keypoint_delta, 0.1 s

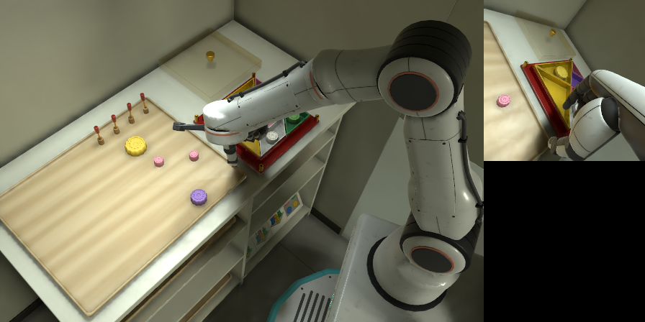R 32 948 726, 10 100 -1, 22 -1 98, 42, tips 21 23 177, 22 111 178, 9 61 106, -14 57 94, -31 55 84. Base. Camera 1044, 4 81 58, 100 -4 0

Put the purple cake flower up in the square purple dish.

R467501463487500494497502500t500500500i500500500m500500500r500500500l501500499
